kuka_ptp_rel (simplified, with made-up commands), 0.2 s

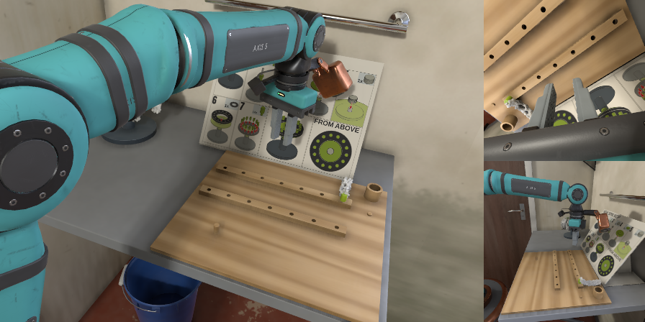R joints 17 13 84 0 83 10, 760 -215 141, 0 1 -100, 46 89 1, 25. Camera 53 -305 545, 80 20 -56, 28 -96 7

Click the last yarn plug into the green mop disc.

PTP_REL {A1 3.53, A2 0.51, A3 0.14, A4 -0.09, A5 -0.72, A6 -10.19}
